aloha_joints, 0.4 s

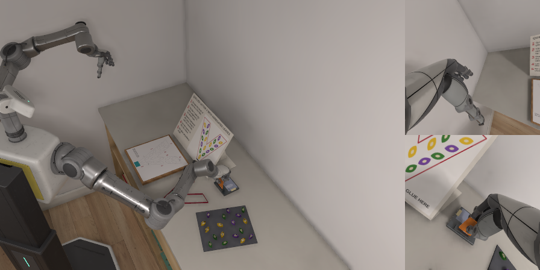R joints -13 65 2 93 35 -49 49, 476 -745 66, 5 -5 -100, 80 -60 7, 0, tips 17 42 133, 25 57 135, 7 55 135, -11 47 60. L joints 109 34 -70 72 -103 87 -119, 672 -54 492, 0 0 -100, -100 0 0, 104, tips 9 10 133, 25 -112 135, 6 -113 135, -11 -113 131. Torso joints 772. Base. Camera -747 -995 1547, 70 20 -68, 29 -96 1
[1.911, 0.597, -1.220, 1.253, -1.798, 1.515, -2.076, 1.00, 0.009, 0.010, 0.133, 0.025, -0.112, 0.135, 0.006, -0.113, 0.135, -0.011, -0.113, 0.131, -0.221, 1.134, 0.029, 1.625, 0.604, -0.863, 0.848, 0.00, 0.017, 0.042, 0.133, 0.025, 0.057, 0.135, 0.007, 0.055, 0.135, -0.011, 0.047, 0.060, 0.772, 0.000, 0.000, 0.000]

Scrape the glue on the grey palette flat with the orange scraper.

[1.911, 0.597, -1.220, 1.253, -1.798, 1.515, -2.076, 1.00, 0.009, 0.010, 0.133, 0.025, -0.112, 0.135, 0.006, -0.113, 0.135, -0.011, -0.113, 0.131, -0.213, 1.116, 0.026, 1.611, 0.578, -0.854, 0.855, 0.00, 0.016, 0.054, 0.129, 0.025, 0.052, 0.133, 0.006, 0.049, 0.132, -0.011, 0.047, 0.060, 0.772, 0.000, 0.000, 0.000]
